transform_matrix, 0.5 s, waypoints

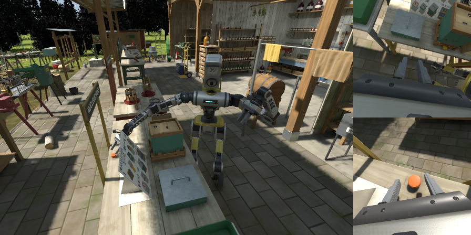R 503 -709 58, 59 -41 -70, -56 -83 0, 62. L 477 190 394, 27 -54 -80, -89 -46 0, 26. Base. Camera 1467 -7 901, -87 -18 -46, -20 98 -1
right matrix: 0.575 -0.564 0.593 0.503 -0.391 -0.826 -0.407 -0.709 0.719 0.002 -0.695 0.058; gripper: 0.062
left matrix: 0.365 -0.890 0.275 0.477 -0.709 -0.457 -0.537 0.190 0.603 0.001 -0.798 0.394; gripper: 0.026
base: 0.000 0.000 0.000

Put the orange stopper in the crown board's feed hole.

right matrix: 0.575 -0.564 0.593 0.511 -0.391 -0.826 -0.407 -0.716 0.719 0.002 -0.695 0.029
